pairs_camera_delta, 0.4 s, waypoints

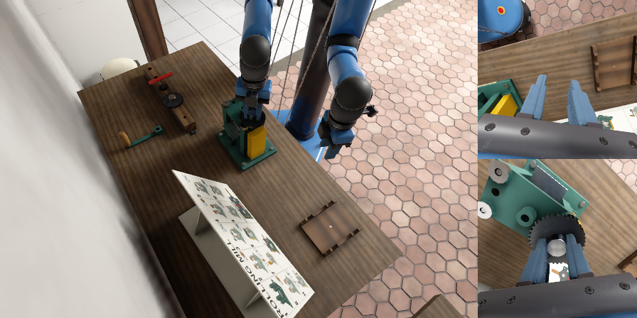R 42 -139 878, 1 54 84, 98 15 -10, 27. L 256 -28 827, 1 53 85, 15 84 -52, 33. Base. Camera 880, -1 -53 -85

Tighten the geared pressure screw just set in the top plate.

R: position x=+1 y=-3 z=+2 rotation rx=+1.1 ry=+27.6 rz=+43.1 grip=-27 | L: position x=+0 y=-1 z=+0 rotation rx=-0.1 ry=+0.0 rz=+0.0 grip=-1 | base forward=+0 left=+0 turn_left=+0.0
